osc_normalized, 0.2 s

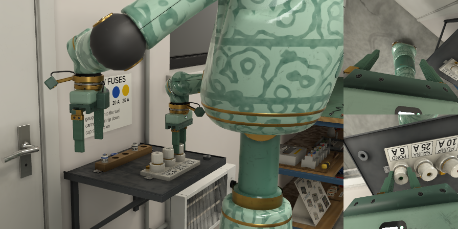R 261 -336 956, -1 0 -100, 27 96 0, 35. L 384 143 1096, 0 0 -100, 0 -100 0, 110. Base. Camera -5 1125 1369, 19 -96 -20, -98 -20 1

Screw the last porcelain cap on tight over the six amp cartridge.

[-0.004, -0.003, -0.003, -0.006, -0.009, -0.698, 0.56, 0.000, 0.000, 0.000, 0.000, 0.000, 0.000, -1.00, 0.000, 0.000, 0.000]
